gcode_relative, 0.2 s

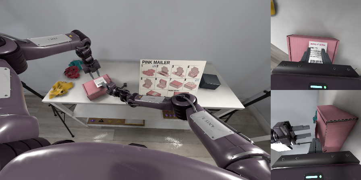R 537 320 88, 42 90 -10, -4 -9 -99, 0. L 588 394 117, 4 3 -100, 69 -72 1, 36. Base. Head 9 53. Camera 132 14 611, 60 9 -80, 15 -99 0

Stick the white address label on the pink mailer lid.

T1 G91 G1 X-0.7 Y0.1 Z0.4 A0.0 B0.0 C0.0 S0.2
T2 G91 G1 X4.3 Y-1.2 Z-22.9
